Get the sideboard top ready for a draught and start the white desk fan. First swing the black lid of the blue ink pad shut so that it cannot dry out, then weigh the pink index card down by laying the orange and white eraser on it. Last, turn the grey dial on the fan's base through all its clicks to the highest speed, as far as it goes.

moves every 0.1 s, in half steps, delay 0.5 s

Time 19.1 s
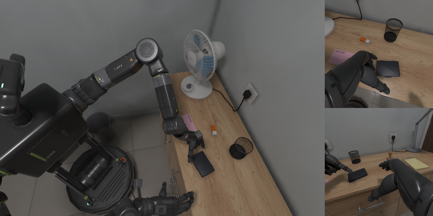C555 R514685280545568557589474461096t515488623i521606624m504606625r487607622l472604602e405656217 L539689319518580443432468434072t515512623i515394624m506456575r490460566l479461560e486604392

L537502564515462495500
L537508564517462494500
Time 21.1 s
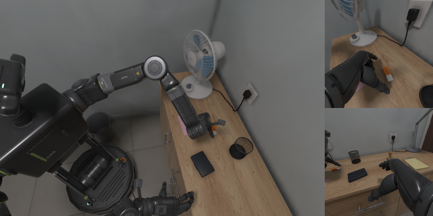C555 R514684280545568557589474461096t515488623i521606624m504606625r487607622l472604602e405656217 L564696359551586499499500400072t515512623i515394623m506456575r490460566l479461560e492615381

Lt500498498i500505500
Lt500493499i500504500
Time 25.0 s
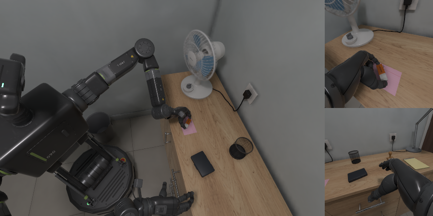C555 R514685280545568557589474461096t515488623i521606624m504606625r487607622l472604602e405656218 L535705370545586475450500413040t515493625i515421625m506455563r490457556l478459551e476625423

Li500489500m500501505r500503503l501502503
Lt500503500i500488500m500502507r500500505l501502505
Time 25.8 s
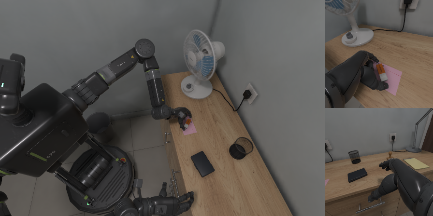C555 R514685280545568557589474461096t515488623i521606624m504606625r487607622l472604602e405656218 L534706370545586475451500413053t516500625i515407626m506457569r490459560l479461554e476625422

L499450586499466486500t500489500i500511500
L498466603497464486500t500499500i500503500e424640562
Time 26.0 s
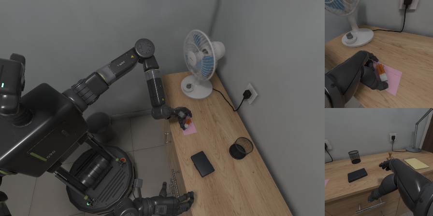C555 R514685280545568557589474461096t515488623i521606624m504606625r487607622l472604602e405656218 L535705371545586475451500413052t515499625i515406625m506457572r490460562l479461556e476625423

L500478609497464486500t500494500i500507500m500500498r500500498l501500498e423642542
L499486615499462488500t500499500i500502500m500500499r500501500l501500500e432606525
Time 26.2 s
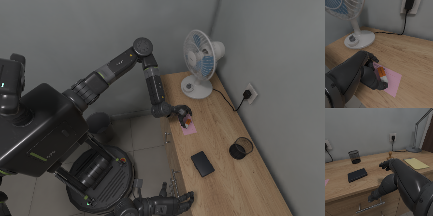C555 R514685280545568557589474461096t515488623i521606624m504606625r487607622l472604602e405656218 L534699372546585476454500411049t515497625i515410625m506457574r490460565l478461558e474626425

L499490615501462487500t500497500m500500501e438578518
L499492615501462485500t500498500i500502500m500500501r500500501l500500501e447556512
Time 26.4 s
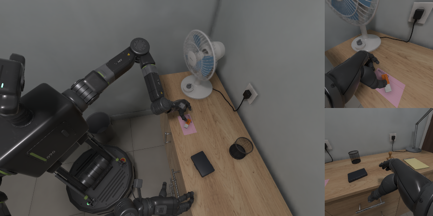C555 R514685280545568557589474461096t515488623i521606624m504606625r487607622l472604602e405656217 L535693380553583481464502407037t515489625i515418625m506457574r490459566l478461559e470629430

L501496616499464486500t500499500i500499500e449544511
L503500604499464486500e466528505
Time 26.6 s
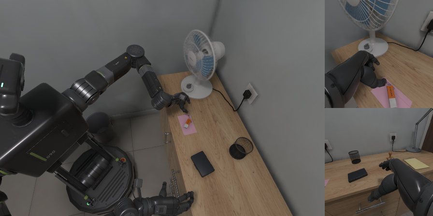C555 R514684280545568557589474461096t515488623i521606624m504606625r487607622l472604602e405656218 L535690390558580487476502403034t515487625i515420625m506457574r490460566l478461559e462644437

L502504582499464488500i500499500e486516501
L501504551500472490500e502506498
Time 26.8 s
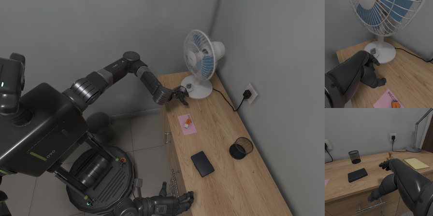C555 R514685280545568557589474461096t515488623i521606624m504606625r487607622l472604602e405656218 L535689402562578494489502401030t515485625i515424625m506457573r490460565l479461559e455656439

L501500524501484494500
hold
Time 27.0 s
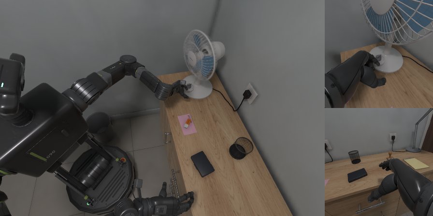C555 R514685280545568557588474461096t515488623i521606624m504606625r487607622l472604602e405656217 L535689411565576500498502400029t515484625i515423625m506457574r490460566l479461559e449662441

L498496500
hold
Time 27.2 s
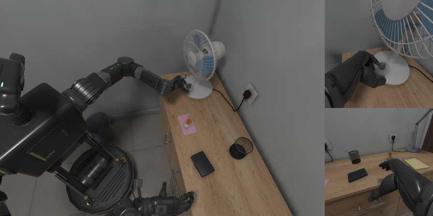C555 R514684280545568557589474461096t515488623i521606624m504606625r487607622l472604602e405656218 L536689425569572510514501401029t515484625i515423625m506457574r490460566l479461559e445665441

hold
hold
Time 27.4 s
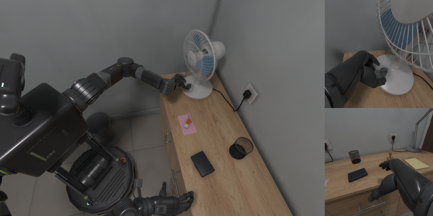C555 R514685280545568557589474461096t515488623i521606624m504606625r487607622l472604602e405656218 L536690430569570516522500403029t515484625i515423625m506457574r490460566l479461559e445666441

L506510501500488500500t500497500i500502500
L513522503500478500500t500493499i500507499m500500498r500500499l500500499
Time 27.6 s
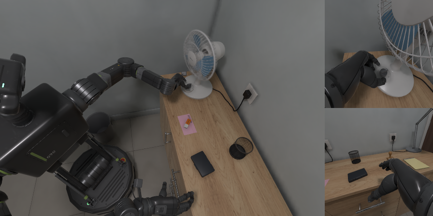C555 R514685280545568557589474461096t515488623i521606624m504606625r487607622l472604602e405656217 L536689430570570517524500403029t515484625i515423625m506457574r490460566l479461559e445666441

L518526506500472500500t500496500i500504500m500499500r499500500l500500501
L518524506500472500500t500496499i500504499m500500499r500500499l501500500e548484477
L513518505500478500500t500499500i500500501m500500501r500500501l500500501e536500478
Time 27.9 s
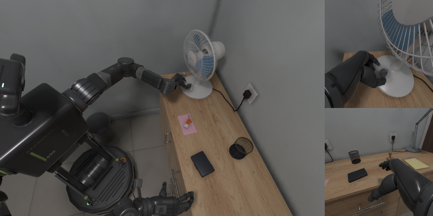C555 R514685280545568557589474461096t515488623i521606624m504606625r487607622l472604602e405656217 L536690430570570517524500403029t515484625i515423625m506457574r490460566l479461559e445666441

L507510503500486500500t500494500i500506500e519512483
L500506500500496500500t500500501i500502500e504518491
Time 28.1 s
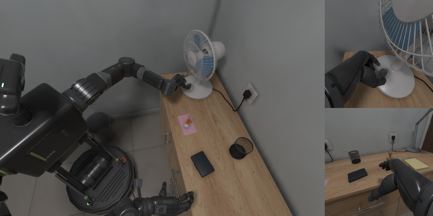C555 R514684280545568557588474461096t515488623i521606624m504606625r487607622l472604602e405656217 L537691430569570520529500404027t515482625i515424625m506457574r490460566l479461559e447665441

L498500498500506500500t500494499i500506499m500500499r500500499l500500499e490516500
L496498501500520500500t500490498i501509498m500500497r500500497l501500497
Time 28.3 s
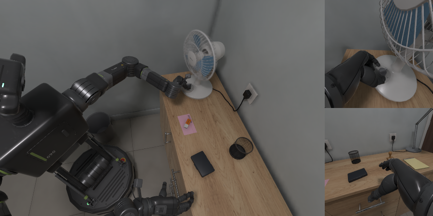C555 R514685280545568557588474461096t515488623i521606624m504606625r487607622l472604602e405656217 L539694431566570527538500408022t515479624i515427625m506456573r490460566l478461559e452663439

L497498503500534500500t500487497i501511498
L495498505500540498500t500494499i501506499m500500497r500500497l501499497
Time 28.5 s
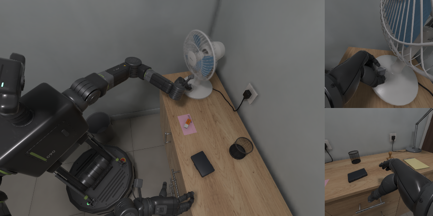C555 R514685280545568557589474461096t515488623i521606624m504606625r487607622l472604602e405656218 L540696432564570532545500411021t515478624i515428625m506457574r490460566l479461560e456662436

L495498505500542498500t500493498i501507498m500500497r500500497l501499497
L497498505500542500500t500491498i501509498m500500497r500500497
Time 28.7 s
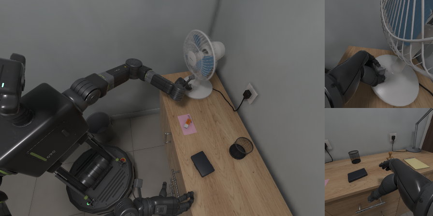C555 R514685280545568557589474461096t515488623i521606624m504606625r487607622l472604602e405656217 L541697432564570533546500411017t515476624i515431625m506457574r490460566l478461560e457664435

L497496505500542500500t500489498i501510498m500500497r500500497l500500498e436514518
L497496505500542500500t500488497i501512497m500500497r500500497l500500498
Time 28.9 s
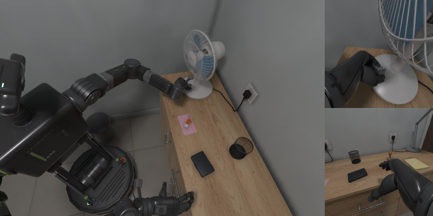C555 R514685280545568557589474461096t515488623i521606624m504606625r487607622l472604602e405656217 L541697432566570527538500407015t516474624i515432625m506457572r490460565l479461558e455665436

L497498507500542498500m500500497l500500498
L497498507500542498500t500486496i501514496m500500497r500499497l500499498
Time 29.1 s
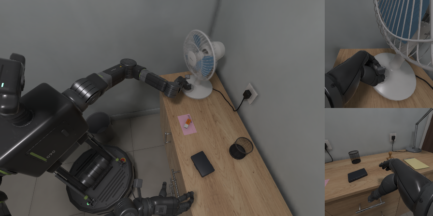C555 R514684280545568557589474461096t515488623i521606624m504606625r487607622l472604602e405656217 L541697432569570519527500404014t516474624i515432625m506457571r490460563l479461557e448667439

L499498504502542500500l500499498e452496513
L499498504500540500500i502513497m500499498
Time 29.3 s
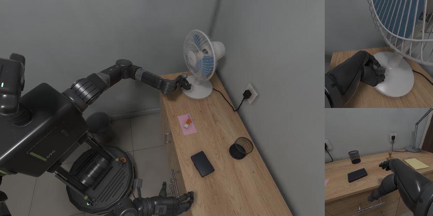C555 R514685280545568557588474461096t515488623i521606624m504606625r487607622l472604602e405656217 L541697433571570506509500400014t516474624i516433625m506456568r490460561l479460555e442669441

L499498504500540500500
L499498504500542498500r499499499l500499499
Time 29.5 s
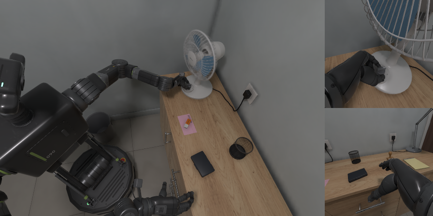C555 R514684280545568557589474461096t515488623i521606624m504606625r487607622l472604602e405656218 L541697433571570495494500400014t516473624i515433625m506456567r490460559l479460554e435670443

L499498504500542500500e475488508
L501498504498542500500e486500501
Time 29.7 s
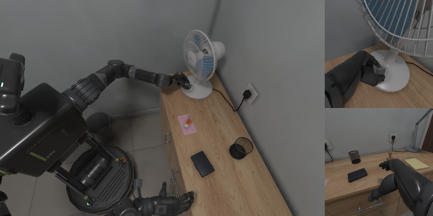C555 R514685280545568557589474461096t515488623i521606624m504606625r487607622l472604602e405656218 L541697433570570484479500402014t516473624i515433625m506456565r490460558l479460552e429672444

L501498504498540500500i502514496r500498499e492502500
L501498504500540500500e500500500
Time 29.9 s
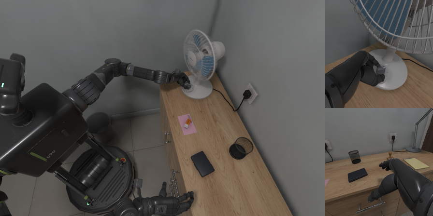C555 R514685280545568557589474461096t515488623i521606624m504606625r487607622l472604602e405656217 L541697433567570475465500406014t516473624i515433625m506456564r490459557l478459551e425670445

L501498504500540500500t500490498i501511497r500499500e508498500
L500498502500528498500t500497499i500504499r500501500
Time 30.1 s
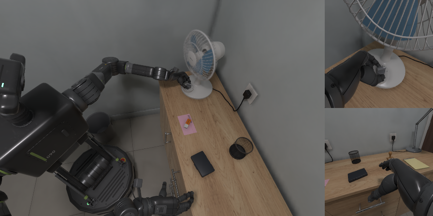C555 R514684280545568557589474461096t515488623i521606624m504606625r487607622l472604602e405656217 L541697433563570465451500413014t516473624i516433625m506455563r490459557l478459551e422669446

L500498500498514498500t500501500i500499500
L498498498498506500500t500501500i500498500r500501500
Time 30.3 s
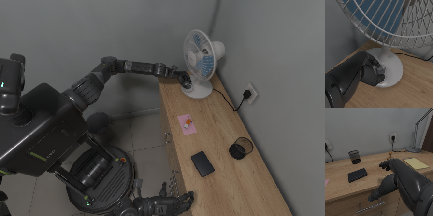C555 R514684280545568557588474461096t515488623i521606624m504606625r487607622l472604602e405656217 L541697433557570456439500421014t515473624i516432625m506455563r490458556l478458551e420668446

Lt500501500i500498500
Lt500502500i500498500
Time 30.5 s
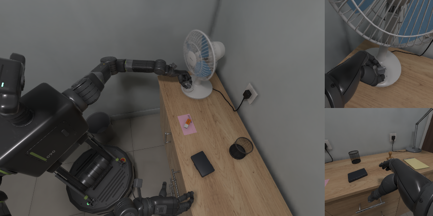C555 R514685280545568557589474461096t515488623i521606624m504606625r487607622l472604602e405656217 L541697433550570449428500430014t516473624i516433625m506455563r490457556l478458551e420668446

L500498498t500505500i500495500m500500502r500501502l500501501
Lt500505500m500501506r500501504l500501503
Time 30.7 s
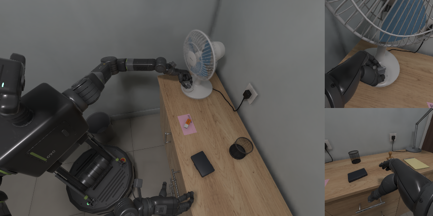C555 R514685280545568557589474461096t515488623i521606624m504606625r487607622l472604602e405656217 L541697434546569445422501437015t516474624i515432625m506455563r490458556l478458551e421668446

Lt499505500m500502507r500499505l501503504
Lm500501507r500501506l501502505
